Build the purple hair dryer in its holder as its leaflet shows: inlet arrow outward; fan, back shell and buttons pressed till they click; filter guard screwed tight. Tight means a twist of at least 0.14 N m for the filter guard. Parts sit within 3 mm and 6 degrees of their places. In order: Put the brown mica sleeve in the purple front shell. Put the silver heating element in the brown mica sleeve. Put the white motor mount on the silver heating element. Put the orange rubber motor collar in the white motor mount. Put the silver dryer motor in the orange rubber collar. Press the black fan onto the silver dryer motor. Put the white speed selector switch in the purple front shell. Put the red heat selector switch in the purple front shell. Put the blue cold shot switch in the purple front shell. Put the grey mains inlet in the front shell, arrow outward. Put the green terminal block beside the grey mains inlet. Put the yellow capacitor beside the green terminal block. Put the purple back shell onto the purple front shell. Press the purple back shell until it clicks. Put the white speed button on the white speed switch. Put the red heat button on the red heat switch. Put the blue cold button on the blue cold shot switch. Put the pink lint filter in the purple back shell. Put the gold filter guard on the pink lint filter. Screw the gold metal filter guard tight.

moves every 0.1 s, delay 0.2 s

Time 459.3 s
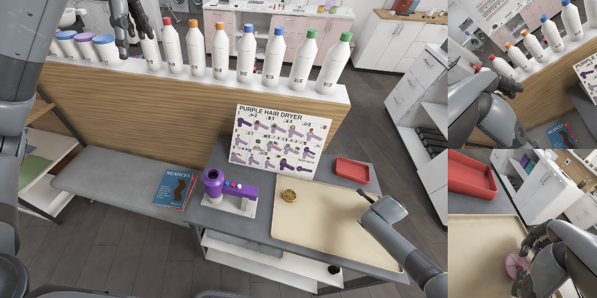C548 R656688330503600503592496538007t518529607i525563608m506544575r487540566e606601242 L450536365500600499490499401096t517513622i529394623m506393625r482393621e400554302

Rt500502500i500496500
Rt500502500i500498500
Rt500500499
Rt500502498i500498498m500500497r500500498
Ri500497498r500500497
Rt501504498i500496498m500500497r500500497
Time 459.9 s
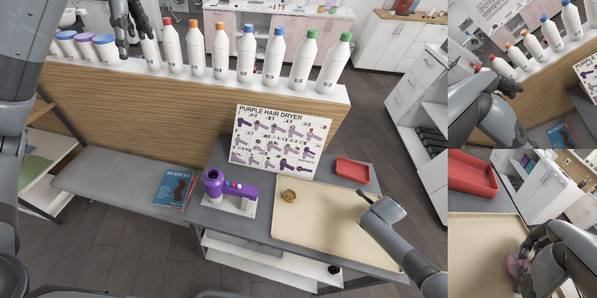C548 R656689330503600504592496538001t517533607i525558609m506544575r487540566e605601242 L450536365500600499490499401096t517513622i529394623m506393625r482393621e400555302

Rt501504499m500500497r500500497
Rm500500497r500500497
Rm500500497r500500497
R500498500i500496499m500500497r500500497
R500497500m500500497
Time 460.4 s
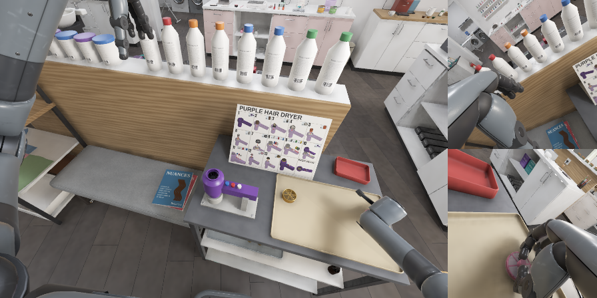C548 R656689330503600504592496538000t517534607i525557608m506544569r487540561e605601242 L450536365500600499490499401096t517513622i529394623m506393625r482393621e400555302

R500494500m500500497r500501498
R499491500
R500489500t501504499i500496498m500501498r500501499
R500488499
R500489500r500501499e507493495
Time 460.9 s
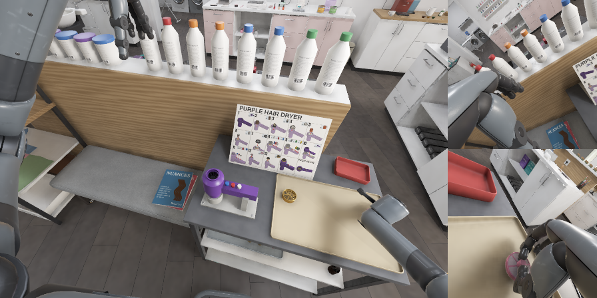C548 R656686330503600504592496538000t517534607i525557609m506544565r487541558e606600241 L450536365500600499490499401096t517513622i529394623m506393625r482393621e400554302

R500491500
R500494500
hold
R500500500
hold
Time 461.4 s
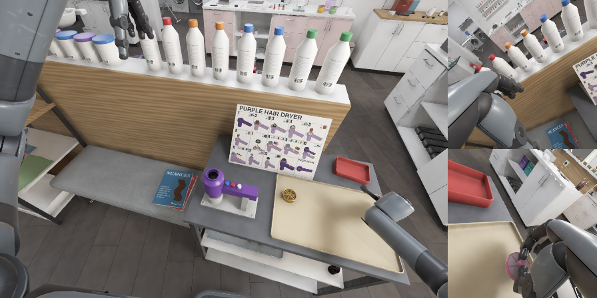C548 R656682330503600504592496538000t517534607i525556609m506545564r486542557e609598239 L450536365500600499490499401096t517513622i529394623m506393625r482393621e400554302

R498498500
R492488501500497500500
R484477502500493499500
R471474504500488499500
R458476505499484500500
R452481506499482500500e509488487
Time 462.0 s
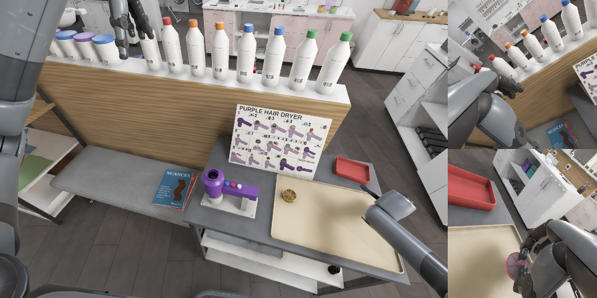C548 R652677331503600504590495543000t517534607i525557609m506545564r486542557e611596235 L450536365500600499490499401096t517513622i529394623m506393625r482393621e400554302

R451485506499481499500
R450487507500481499500
R449488507500481500500
R450488506499482500500
R449487506500481500500e504494503
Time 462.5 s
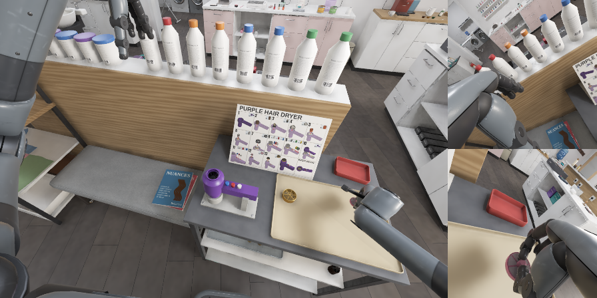C548 R625666334504600504569494572000t517534607i525556609m506545564r486542557e615591228 L450536365500600499490499401096t517513622i529394623m506393625r482393621e400554302

R449486507500481500500
R450487507500482499500
R450488507500482499500
R450487507500481500500
R450487507500481500500e501498513
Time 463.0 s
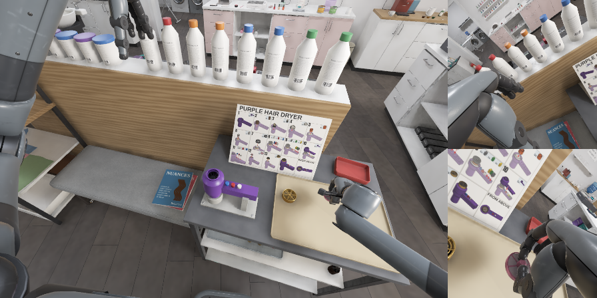C548 R600660337505600505544493590000t517534607i525556609m506545564r486542557e616589230 L450536365500600499490499401096t517513622i529394623m506393625r482393621e400554302

R450487506500482500500e500499516
R450487506500482500500e498502517
R450487506501482500500e496503518
R450487507501481500500
R449487507500481499500
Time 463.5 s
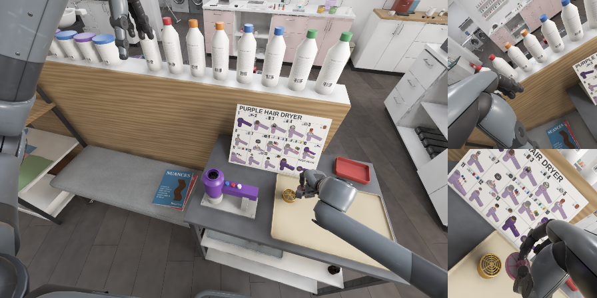C548 R570653341504600507507493599000t517534607i525556609m506545564r486542557e615590239 L450536365500600499490499401096t517513622i529394623m506393625r482393621e400554302

R450487506500482499500
R449487506501482500500
R450487506501481500500
R451487506501481500500e489499531
R450487507500482500500
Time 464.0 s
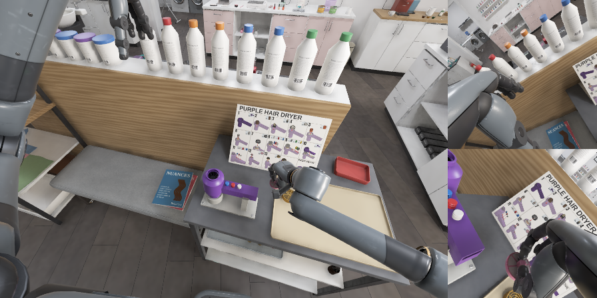C548 R546647344504600509477492597000t517534607i525556609m506545564r486542557e611593250 L450536365500600499490499401096t517513622i529394623m506393625r482393621e400555302

R450487507500482500500
R450486506501481500500
R450486506501481501500
R450487506501482501500
R450490506501482500500
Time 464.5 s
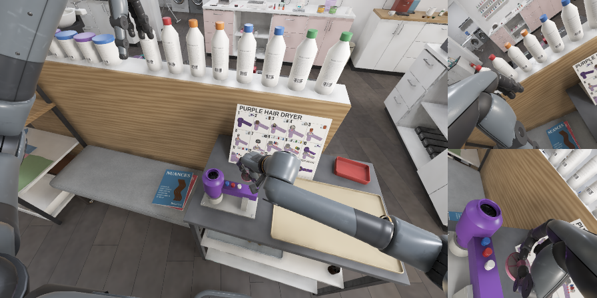C548 R519640348502599511445491583000t517534607i525556609m506545564r486542557e603592267 L450536365500600499490499401096t517513622i529394623m506393625r482393621e400554302

R454496506501483500500
R459501506501485500500
R472509503501490501500e482497515
R485513501500495501500
R495510500
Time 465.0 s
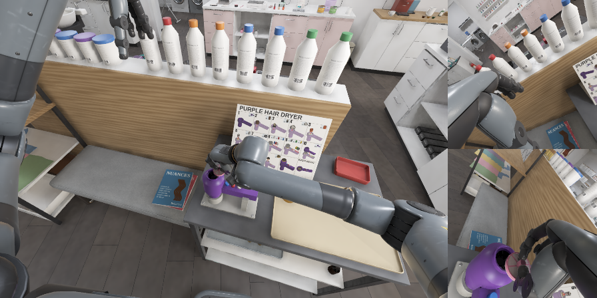C548 R492637352498599513420491560000t517534607i525556609m506545564r486542557e588589284 L450536365500600499490499401096t517513622i529394623m506393625r482393621e400554302

hold
hold
hold
R500501501501500500500
R501502501502500500500
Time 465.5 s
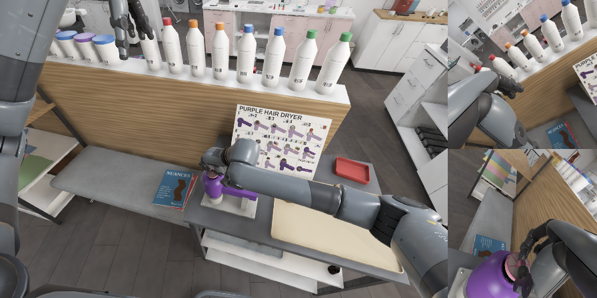C548 R489640352497599512419490558000t517534607i525556609m506545564r486542557e586590285 L450536365500600499490499401096t517513622i529394623m506393625r482393621e399555302

R501503500
R501503499
R500503498
R499504498
R499505499497500501500
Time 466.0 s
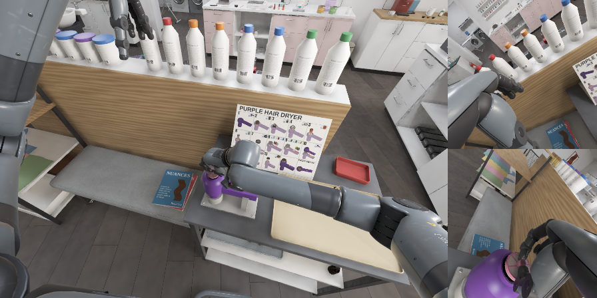C548 R490641352497599514419489558000t517534607i525556609m506545564r486542557e587591284 L450536365500600499490499401096t517513622i529394623m506393625r482393621e400555302

R500505501494500502500t501503499
R501503502493500502500t500501500i500499500
R501502502492500502500t500499500i500501500
R500501501495500502500t500499500
R500500501498500501500t500498500i500502500
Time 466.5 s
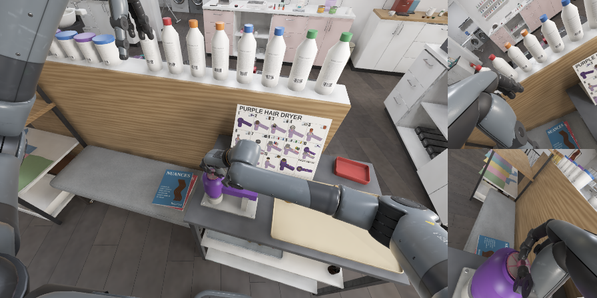C548 R490644352495600506419492558001t517533608i525557609m506545564r486542557e586590285 L450536365500600499490499401096t517513622i529394623m506393625r482393621e400555302

Rt500497500i500503500
Rt500496500i500504500
Rt500498500i500504500m500499503r500499503
Rm500500506r500499505
R501493500m500500506r500499505
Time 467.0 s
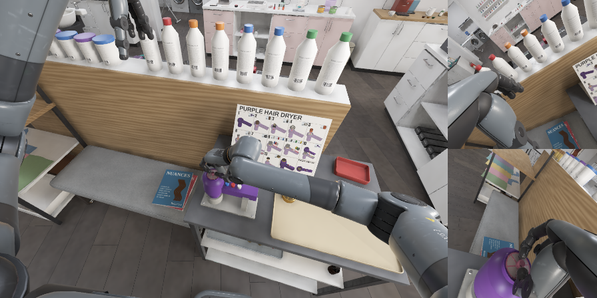C548 R489644352493600502419493559006t517530608i525561609m506545564r486542557e586589286 L450536365500600499490499401096t517513622i529394623m506393625r482393621e400555302

R504480500m500500506r500499506
R517477501m500499505r500499505
R535485500
R547498500500501499500m500500502
R551510499
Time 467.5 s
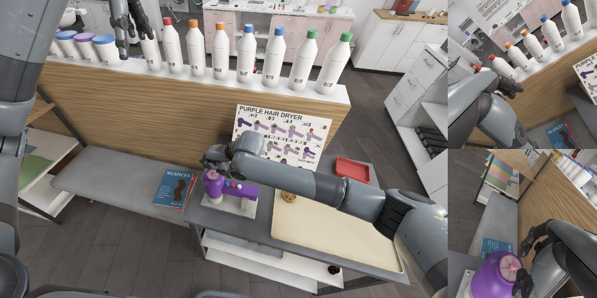C548 R492638352493600503419493559008t517529608i525563609m506544573r487540565e589587286 L450536365500600499490499401096t517513622i529394623m506393625r482393621e400555302

R551518499499501499500
R550522500
R549523500500501499500
R548524499500501499500e519490484
R548524499499501499500
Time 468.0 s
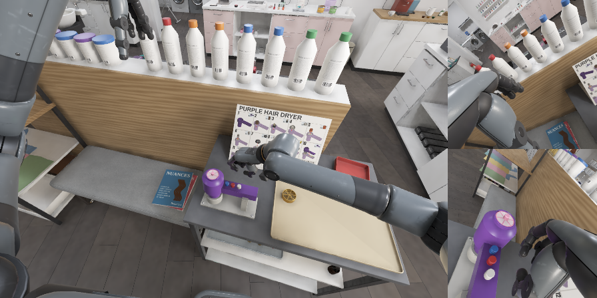C548 R521644352495600503420494560008t517529608i525563609m506544575r487540566e606581273 L450536365500600499490499401096t517513622i529394623m506393625r482393621e399555302

R550523500499501499500
R549523500500501499500
R549523500500501498500
R549524499
R547525500500501499500
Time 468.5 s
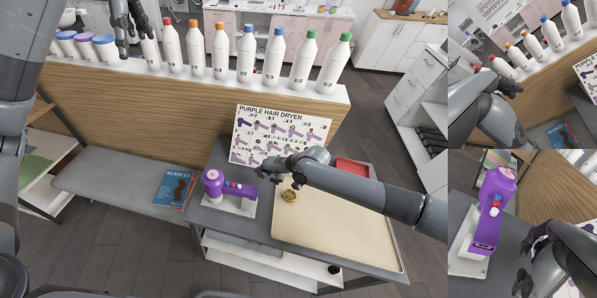C548 R545655352496600502421495561008t517529608i525563609m506544575r487540566e613577268 L450536365500600499490499401096t517513622i529394623m506393625r482393621e400555302

R542527500500501499500
R536529499499501499500
R525527500
R515523500
R506515500
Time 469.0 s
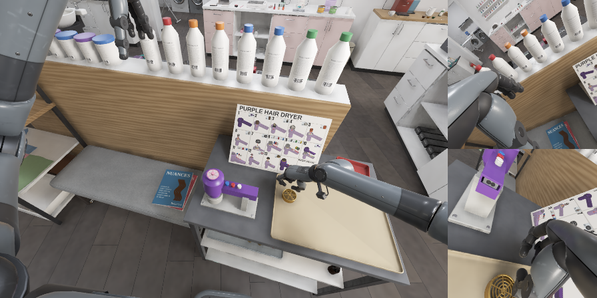C548 R570671352498600502422498563008t517529608i525563609m506544575r487540566e613579264 L450536365500600499490499401096t517513622i529394623m506393625r482393621e400555302

hold
R500501500
hold
hold
Rt500500501i500501502m500500501
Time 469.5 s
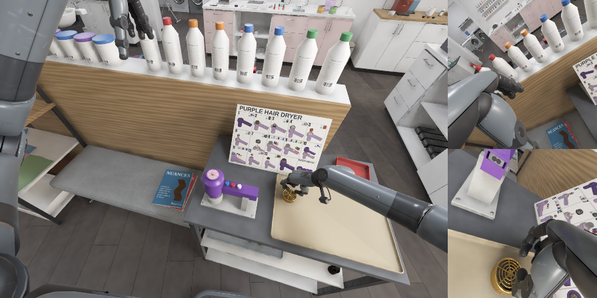C548 R573676352498600502422498563008t517529608i525563609m506544575r487540566e612582265 L450536365500600499490499401096t517513622i529394623m506393625r482393621e400554302

Rt500494507i501510510m500501511
Rt500481515i502526516m500515534
Rt500466513i503535511m500544545
Rt500467506i503529503m500557534
Rt500478500i501513499m500544514
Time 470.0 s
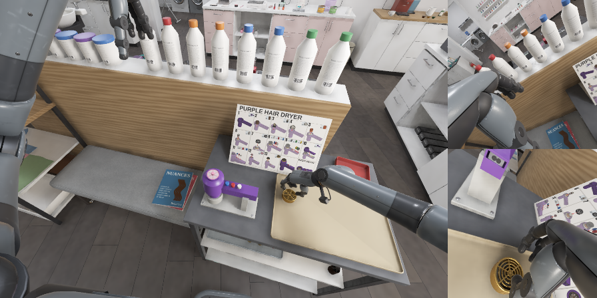C548 R573676352499600502422498563034t517516620i527584624m506551601r487540566e612582265 L450536365500600499490499401096t517513622i529394623m506393625r482393621e400554302

Ri501505498m500524501
hold
hold
hold
Re499506496
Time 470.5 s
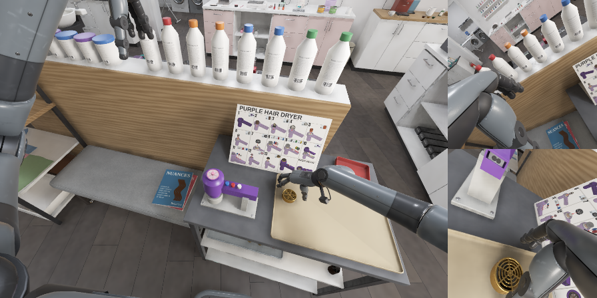C548 R573676352499600502422498563096t516488622i529602625m506607625r487540566e612582265 L450536365500600499490499401096t517513622i529394623m506393625r482393621e400555302

R499500500e495518488
Re492525483
Re488528482
R501500500e484529483
Re481529484
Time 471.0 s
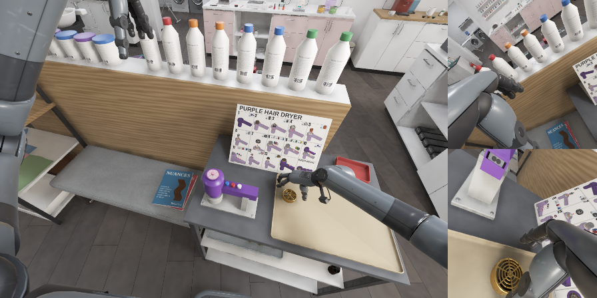C548 R573676352499600502422498563096t516488622i529602625m506607625r487540566e610588261 L450536365500600499490499401096t517513622i529394623m506393625r482393621e400554302

Re478528486
R500499501e475527488
Re471526490
Re469524493
R501500501501500499500e458529494
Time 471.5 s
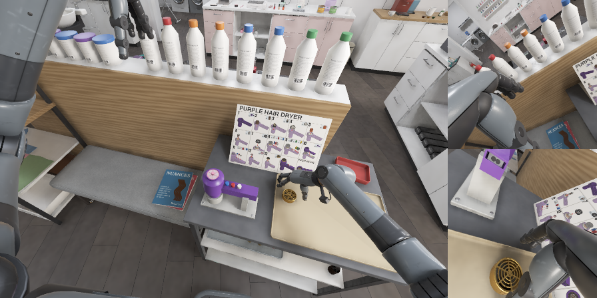C548 R573676352498600502422498563096t516488622i529602625m506607625r487540566e598604253 L450536365500600499490499401096t517513622i529394623m506393625r482393621e400554302

R500502498e458524497
R500499500e462516502
Re461513506
Re461510509
Re466506509
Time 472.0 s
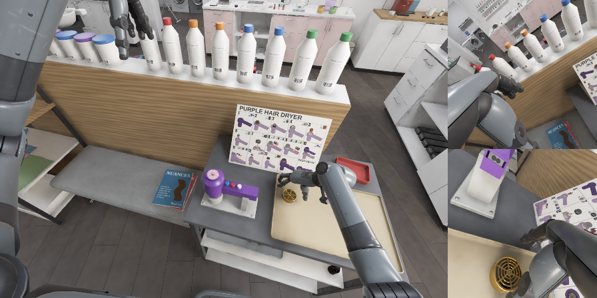C548 R573676352499600503422497563096t516488622i529602625m506607624r487540566e581614252 L450536365500600499490499401096t517513622i529394623m506393625r482393621e400555302

R499500500
hold
hold
hold
hold
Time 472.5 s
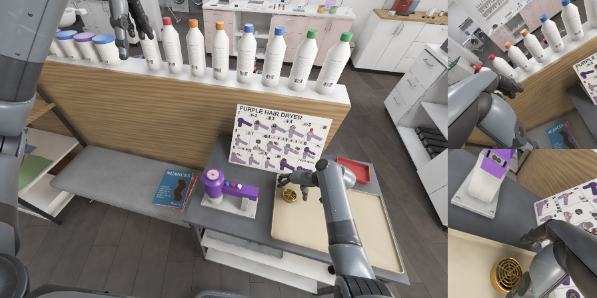C548 R573676352499600502422498563096t516488622i529602625m506607624r487540566e568617254 L450536365500600499490499401096t517513622i529394623m506393625r482393621e400555302

hold
hold
hold
hold
hold
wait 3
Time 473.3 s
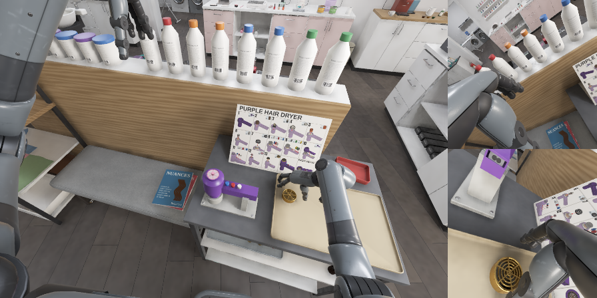C548 R573676352499600502422498563096t516488622i529602625m506607624r487540566e568617254 L450536365500600499490499401096t517513622i529394623m506393625r482393621e400555302

hold
R500501500t500512502i500497500m500494500
R500502500t500516502i499491500m500489500e504500500
R500504500t500509501i499491499m500488500e507499499
R500505499t500504500i499494498m500489500e508499499
R500505499t500503500i500500499m500495500e507499499
R500504500499501501500t500501500i500499500m500499500e507499500
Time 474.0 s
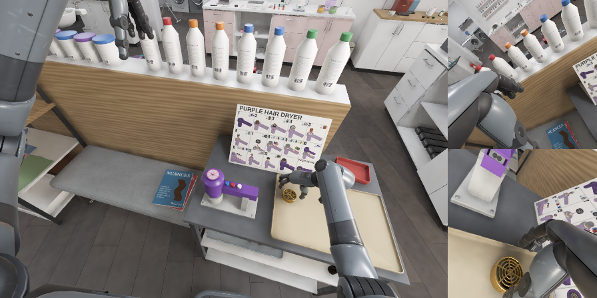C548 R573678352499600502422498563075t517501624i528591625m506594624r487540566e571617254 L450536365500600499490499401096t517513622i529394623m506393625r482393621e400555302

R500504500t500506500i500496500m500498500e507499500
R500505500500500500500t500501500i500498500e506499500
R500509499t500505500i500498500m500497500e503499500
R500512499t500499500i500501500m500499500
R499513500
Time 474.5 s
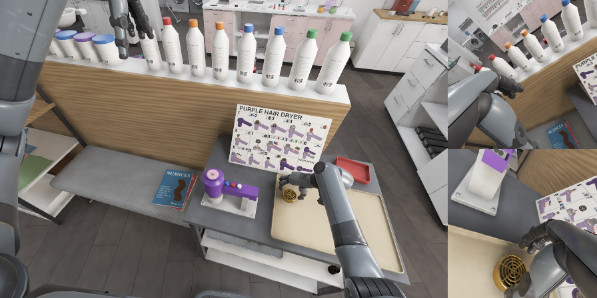C548 R573680352499600501423498563068t517505624i527589625m506590624r487540566e573616254 L450536365500600499490499401096t517513622i529394623m506393625r482393621e400554302

R499512500t500501500i500497500m500497500
R500508500t500504500i499495500m500495500
R500504500i499494500m500495500
Rt500504500i499495500m500495500
Rt500504500i500495500m500495500
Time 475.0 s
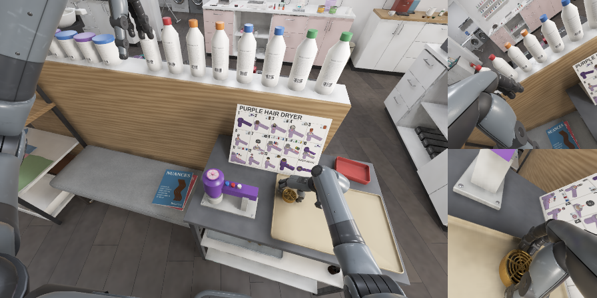C548 R573686352499600502423498563061t517508624i527585625m506586625r487540566e573616255 L450536365500600499490499401096t517513622i529394623m506393625r482393621e400554302

Ri500495500m500495500
Rt500499500i500499500m500495500
Rt500503500i500499500m500499500
Rt501511499i500496500m500497499r500500498
Rt501518498i499493499m500495498r500500497
Rm500494498r500500497
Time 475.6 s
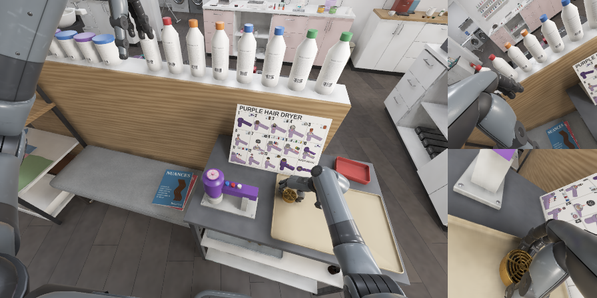C548 R573686352499600502423498563054t517509624i527580625m506580625r487540566e573616255 L450536365500600499490499401096t517513622i529394623m506393625r482393621e400554302

Rt501517498i499490499m500491498r500500497
Rt501516498r500500497
R500498500m500491499r500500497
R500495500r500500497
R501490500
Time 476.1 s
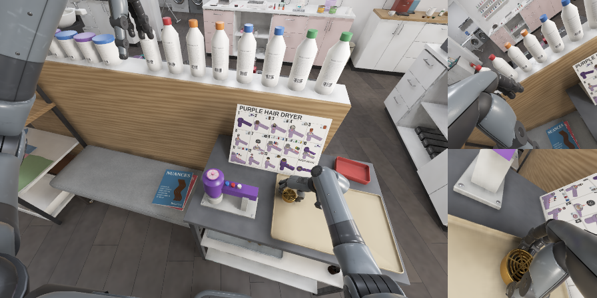C548 R573686352499600502423498563052t517511623i527579625m506580624r487540561e573616255 L450536365500600499490499401096t517513622i529394623m506393625r482393621e400554302

R501486500r500501498
R500485500
R500486500
R500491500r500501499
hold
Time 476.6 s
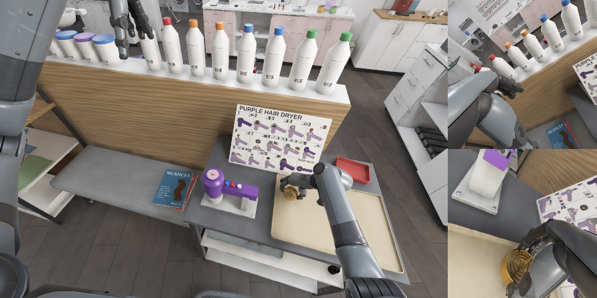C548 R573680352499600502423498563052t516511623i526579625m506580625r487541558e574616254 L450536365500600499490499401096t517513622i529394623m506393625r482393621e400554302

hold
hold
R498486500500498500500
R495472500500496500500
R488462500500492500500
R479459500499488501500
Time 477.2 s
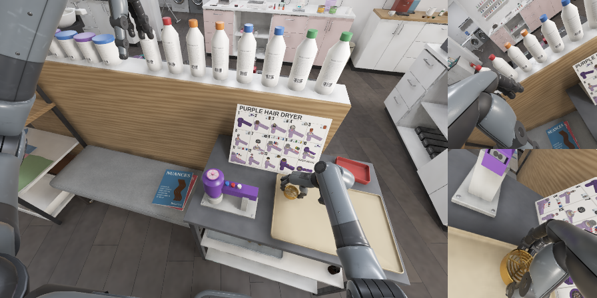C548 R572677352499600502422498563052t516511623i526579625m506580625r487542557e574616253 L450536365500600499490499401096t517513622i529394623m506393625r482393621e400554302

R470460501499487500500
R463464500499486500500
R459468500500486501500
R457472500500486501500e489498514
R455475500500486501500e486497516
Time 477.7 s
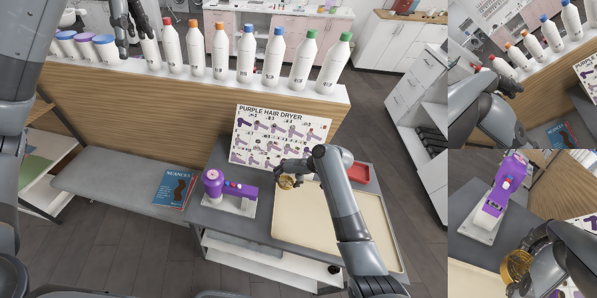C548 R560656352499600501411498546052t516511623i526579625m506580625r487542557e575615256 L450536365500600499490499401096t517513622i529394623m506393625r482393621e400554302

R454477500499486500500e494494517
R453479500499486500500e500492518
R454480499500487501500e495492519
R453480499500487501500e495490521
R452480499500486501500e496487524
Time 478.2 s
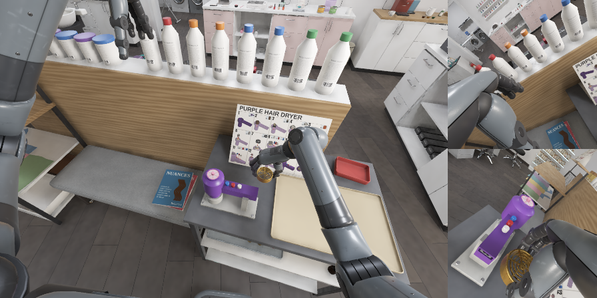C548 R536643352499600500402499521052t516511623i526579625m506580625r487542557e571613264 L450536365500600499490499401096t517513622i529394623m506393625r482393621e400554302

R453481500500486501500e496484526
R452482500500487501500e493483527
R451484500500487500500e491481528
R452489499500487500500e488479528
R458499499500488501500e489480524
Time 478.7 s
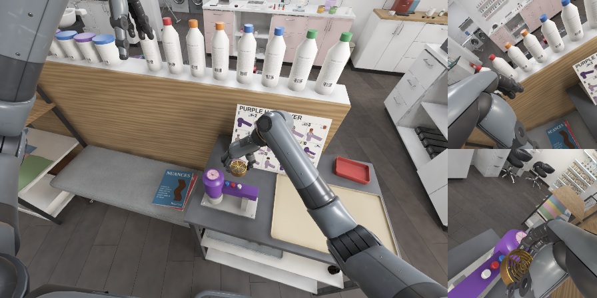C548 R510633351498600499400498496052t516511623i526579625m506580625r487542557e568606277 L450536365500600499490499401096t517513622i529394623m506393625r482393621e400555302

R465508499500490501500e492481520
R479515499500494501500e497487513
R492516500500497501500e499495505
R499511500
Rt502517498r500501499
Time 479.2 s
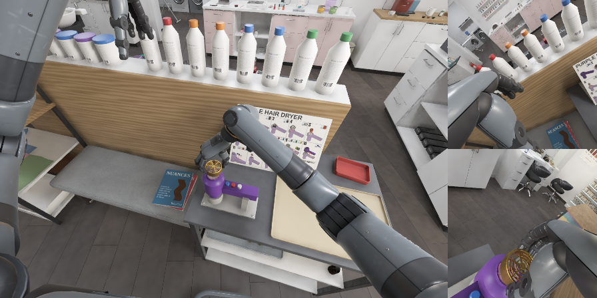C548 R490635351499600498403498476052t516511623i526579625m506580625r487542557e564595289 L450536365500600499490499401096t517513622i529394623m506393625r482393621e400555302

hold
hold
R500500499
hold
R500501499501500500500
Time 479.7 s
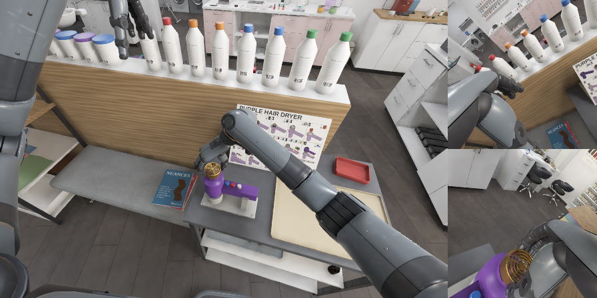C548 R489637351498600498403498475052t517511623i526579625m506580625r486543556e563595289 L450536365500600499490499401096t517513622i529394623m506393625r482393621e400554302

R500502498
R501503498
R501503499
R500503500
R499504500
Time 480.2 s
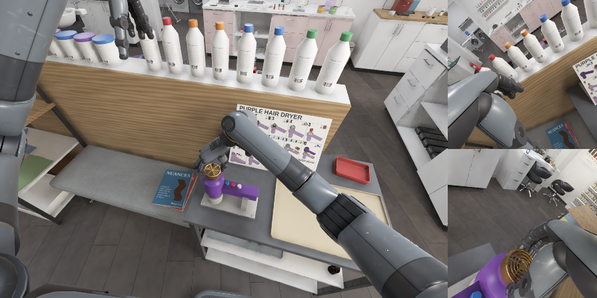C548 R489638350498600499403498476052t517511623i526579625m506580625r486543556e564596288 L450536365500600499490499401096t517513622i529394623m506393625r482393621e400554302

R500504499
hold
R500500500
hold
hold
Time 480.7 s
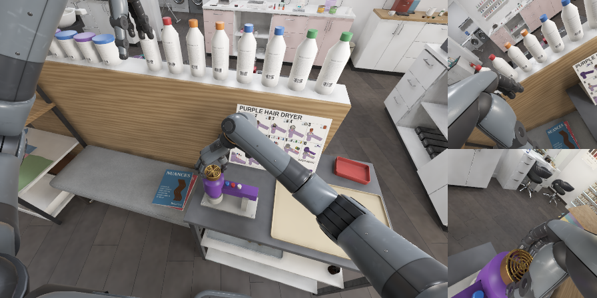C548 R489639350498600499403498476052t517511623i526579625m506580625r486543556e564597288 L450536365500600499490499401096t517513622i529394623m506393625r482393621e400554302

R500500500500511500500
R500500500500524500500
R500501500500537500500
R500501499500545500500
R500501499500549500500
R500501500500549500500
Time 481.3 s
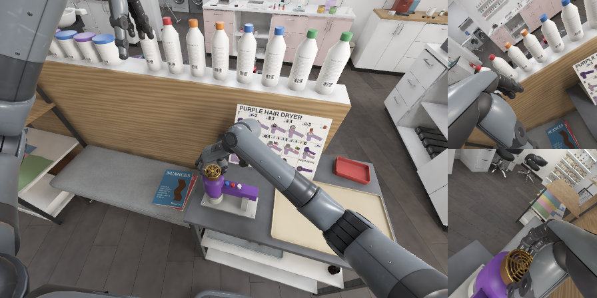C548 R489639351498600500401498516051t517511623i526579625m506580625r486543556e567602281 L450536365500600499490499401096t517513622i529394623m506393625r482393621e400554302

R500501500501550500500e492517475
R500501500501550499500e495508487
R500501499500550499500e497499502
R499501499500549500500e496491516
R499501500500550499500e492485526
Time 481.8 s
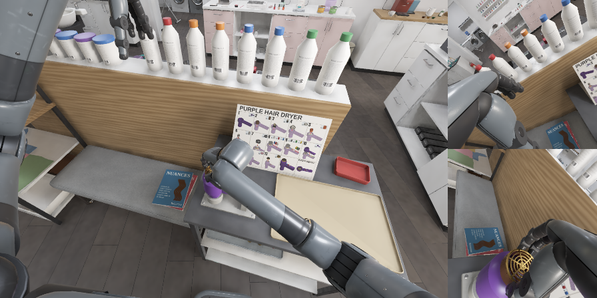C548 R489640350498600502452497588051t517512623i526579625m506580625r486543556e566612268 L450536365500600499490499401096t517513622i529394623m506393625r482393621e400555302

R500501501500550499500e477488523
R500501501500550499500
R500501500500548499500t501513499i500493499m500493498e451497504
R500501499500541499500t500504500i500498500m500498500e461491508
R500501499500530499500t500499500i500501500m500501500e475487513
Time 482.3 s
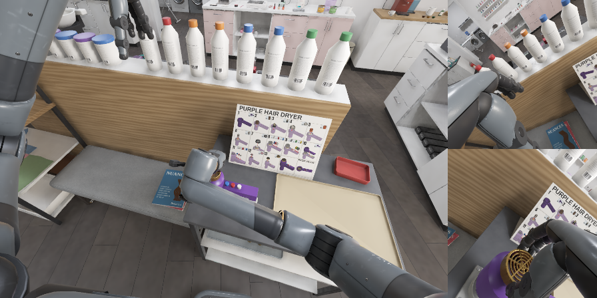C548 R489640351500600504548497588052t517511623i526579625m506580624r486543556e551608276 L450536365500600499490499401096t517513622i529394623m506393625r482393621e400554302

R500501499499517499500i500501500m500501500
Rt501498500i500502500m500501500
Rt501498500i500502500m500502500
Rt500495500i501507500m500506500r500499502
Rt500495500i501507500m500507500r500499505
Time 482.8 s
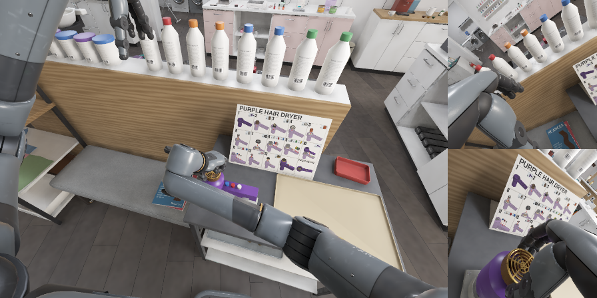C548 R489640350501600503571497570056t517509623i527582625m506582625r486543556e544604279 L450536365500600499490499401096t517513622i529394623m506393625r482393621e400555302

Rm500505500r500499505
Rm500502500r500499505
R501500501500491500500r500499505
R501500500500478500500r500499505e526502502
R502500500499465500500
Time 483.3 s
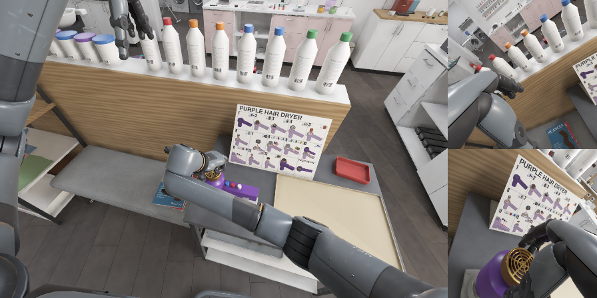C548 R489640351501600503570497572068t517504623i527589625m506589625r487541563e544604279 L450536365500600499490499401096t517513622i529394623m506393625r482393621e400555302

R501500499499455500500
R501500499500449500500e554494502
R501500499500448500500
R501499500499448501500
R500499500499448501500e542476508
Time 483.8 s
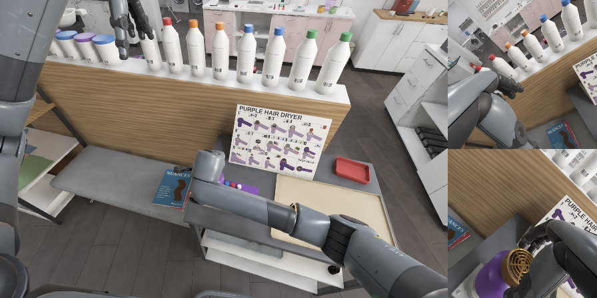C548 R489640351501600503502497600069t517504623i527589625m506589625r487540567e565604280 L450536365500600499490500401096t517513622i529394623m506393625r482393621e400555302

R500499500500447501500
R501499500500448501500
R501499501499450501500
R501499501499453500500
R500499501499455500500t500506500i500495500m500495500
